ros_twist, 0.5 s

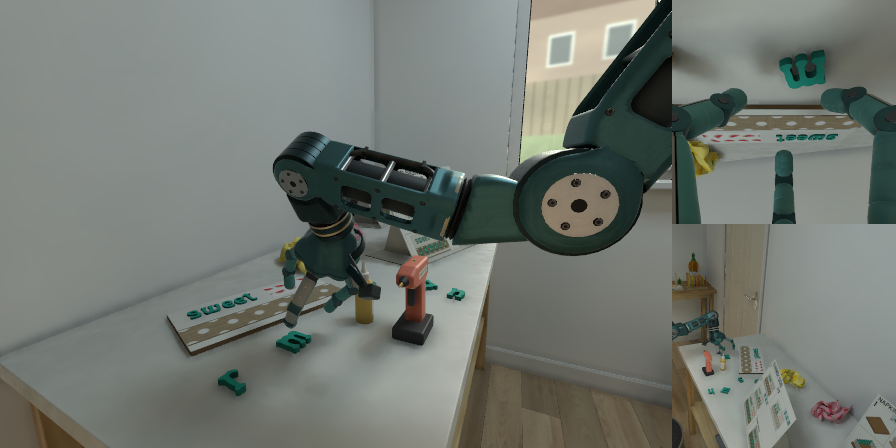R 416 366 67, 43 30 -85, -8 95 30, 72, tips 0 -44 153, 38 22 152, -39 22 153. Base. Camera -75 413 287, 96 -20 -19, -21 -98 -3

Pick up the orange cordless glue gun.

twist: {linear: {x: 0.001, y: -0.019, z: 0.005}, angular: {x: 0.31, y: -0.02, z: -0.39}}
gripper: {position: 0.072}
thumb: {thumb_x: 0.000, thumb_y: 0.000, thumb_z: 0.000}
index: {index_x: 0.000, index_y: 0.000, index_z: 0.000}
middle: {middle_x: 0.000, middle_y: 0.000, middle_z: 0.000}
cmd_vel: {linear: {x: 0.000, y: 0.000}, angular: {z: 0.000}}
